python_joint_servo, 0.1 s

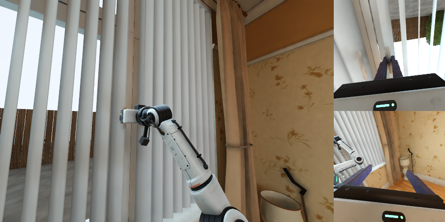R joints -8 47 69 127 -56 85 0, 328 -328 1140, 66 74 -15, 66 -66 -36, 128. L joints 86 -6 30 114 -94 -57 -15, 242 623 1350, -17 99 -1, -99 -17 0, 16. Torso joints 283. Camera 118 73 1334, 55 83 9, 83 -55 0
right.servo_j([-0.135, 0.815, 1.199, 2.220, -0.973, 1.481, 0.004])
right.gripper.move(0.128)
left.servo_j([1.501, -0.112, 0.526, 1.996, -1.646, -0.999, -0.254])
left.gripper.move(0.016)
torso.move(0.283)

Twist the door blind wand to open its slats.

right.servo_j([-0.135, 0.815, 1.196, 2.217, -0.974, 1.481, 0.002])
left.servo_j([1.446, -0.044, 0.491, 1.876, -1.822, -1.055, -0.024])
left.gripper.move(0.000)
